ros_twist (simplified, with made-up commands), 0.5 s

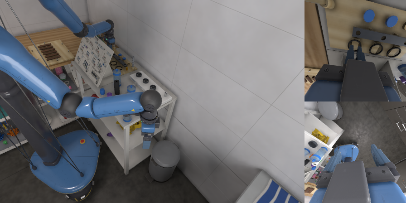R 591 -300 270, 0 0 -100, 0 -100 0, 94. L 302 668 87, -4 -3 -100, 60 -80 0, 12. Base. Camera 533 -723 931, 10 69 -72, 99 -4 11

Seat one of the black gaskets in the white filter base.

right_twist: {linear: {x: 0.000, y: 0.000, z: 0.000}, angular: {x: 0.00, y: 0.00, z: 0.00}}
right_gripper: {position: 0.094}
left_twist: {linear: {x: -0.027, y: 0.028, z: -0.001}, angular: {x: 0.00, y: 0.00, z: 0.00}}
left_gripper: {position: 0.012}
cmd_vel: {linear: {x: 0.026, y: -0.026}, angular: {z: 0.001}}
